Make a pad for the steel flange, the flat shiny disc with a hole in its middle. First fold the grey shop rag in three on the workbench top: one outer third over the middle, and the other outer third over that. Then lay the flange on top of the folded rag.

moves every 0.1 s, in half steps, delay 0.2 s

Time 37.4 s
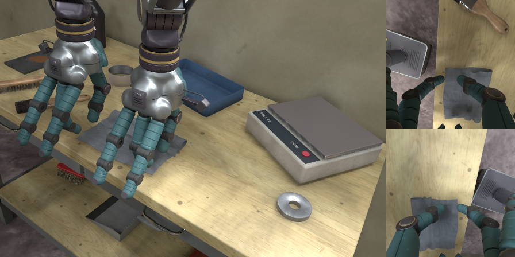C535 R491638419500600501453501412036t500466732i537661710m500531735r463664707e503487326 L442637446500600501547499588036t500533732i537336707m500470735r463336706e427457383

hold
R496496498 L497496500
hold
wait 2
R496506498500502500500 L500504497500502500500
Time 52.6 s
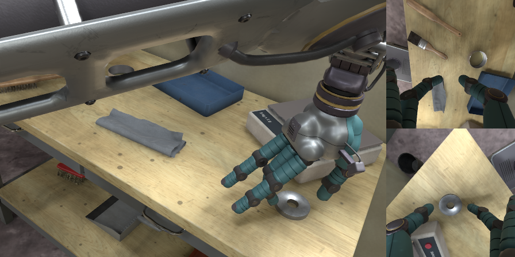C535 R576640392499600500402499479100t500435732i537662708m500563735r463664707e520506306 L438602500502600504550496586046t500538732i537340710m500464734r463337708e417460400

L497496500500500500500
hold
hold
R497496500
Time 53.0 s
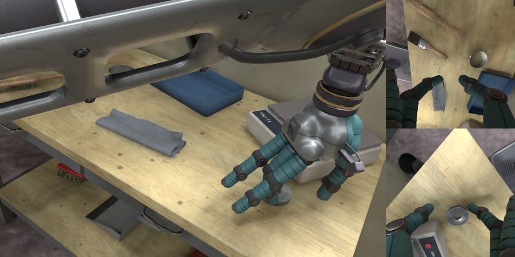C535 R576639392500600500402500479100t500435732i537662708m500563735r463664707e520506306 L438602500502600503550496586046t500538732i537340710m500464734r463337708e417460400

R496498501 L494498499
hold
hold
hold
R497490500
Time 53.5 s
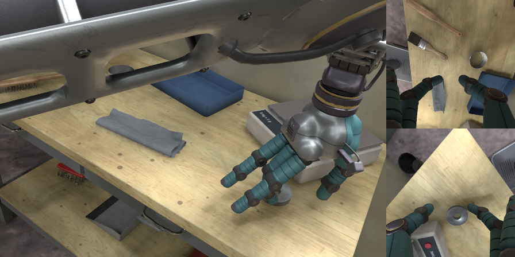C535 R576640392500600500402500479100t500435732i537662708m500563735r463664707e520506307 L438602500502600503550496586046t500538732i537340710m500464734r463337708e417460401

R493484505500502500500
R488482511500514500500 L499496498
R483486517499528498500
R480492524499536498500
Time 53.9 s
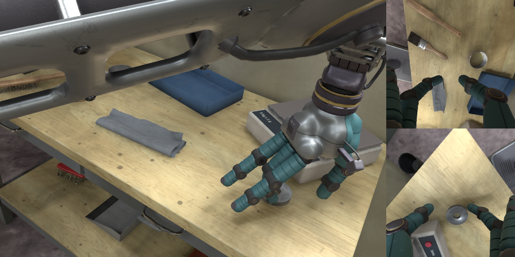C535 R576638393500600500402500479100t500435732i537662708m500563735r463664707e519505307 L438602500502600503550496586046t500538732i537340710m500464734r463337708e417460401

R476494529500536500500
R476498529500536500500
R476498529500536500500
R481502521499536498500
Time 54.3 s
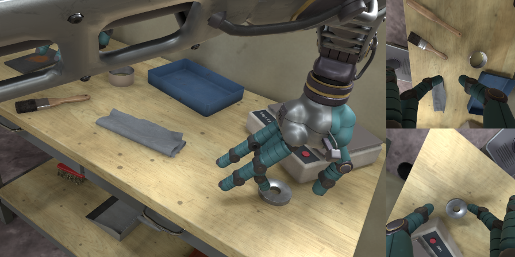C535 R572637398500600500400500504100t500435732i537662708m500563735r463664707e517504311 L438602500502600503550496586046t500538732i537340710m500464734r463337708e417460400

R484504516499536498500
R488506511502532499500
R493504507502526499500
R496500501500516500500
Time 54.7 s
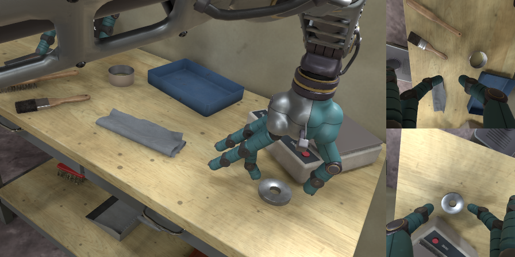C535 R568638403500600499405500532100t500435732i537662708m500563735r463664707e514504317 L438602500502600503550496586046t500538732i537340710m500464734r463337708e417460400

R497498500
hold
hold
R498498497t500499500m500501500
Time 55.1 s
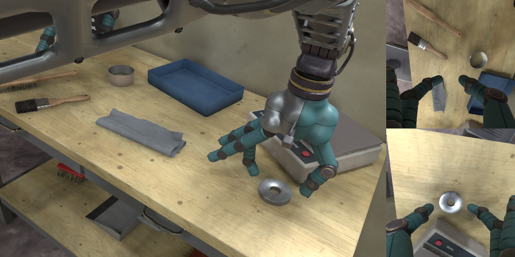C535 R568639405500600499410501544100t500435732i537662708m500563735r463664707e514504318 L438602500502600503550496586046t500538732i537340710m500464734r463337708e417460400

R498508497502498499500
R499520496
R499528496
R500526497
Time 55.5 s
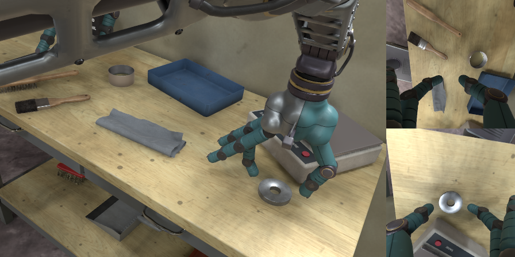C535 R568640405500600500410501543101t500434732i537662708m500563735r463664707e514504318 L438602500502600503550496586046t500538732i537340710m500464734r463337708e417460401

R499520498
R499514498
R498510497
R498508497t500503500i500502498m500497500
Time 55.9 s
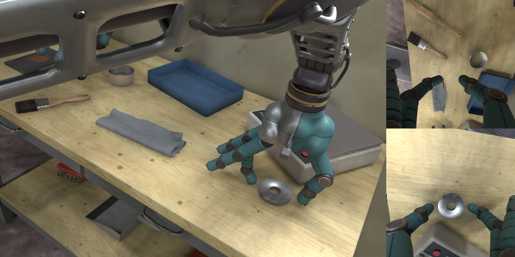C535 R568646404500600500410500543101t500434732i537662708m500564735r463664707e514508319 L438602500502600503550496586046t500538732i537340710m500464734r463337708e417460400

Rt500505500m500495500
R498506497
R498506497499500498500m500495501
R498504497t500505500
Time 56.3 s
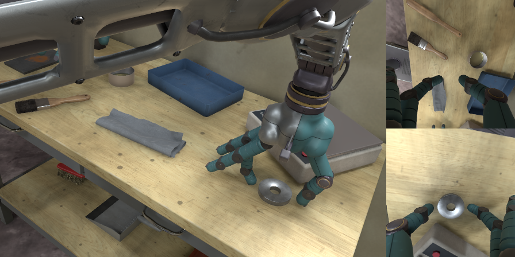C535 R568647404500600500410500543100t500435732i537662709m500563734r463664707e514509319 L438602500502600503550496586046t500538732i537340710m500464734r463337708e417460401

Rt500505500
Rt500505500m500495500
Rt500505500
Rt500505500m500495500
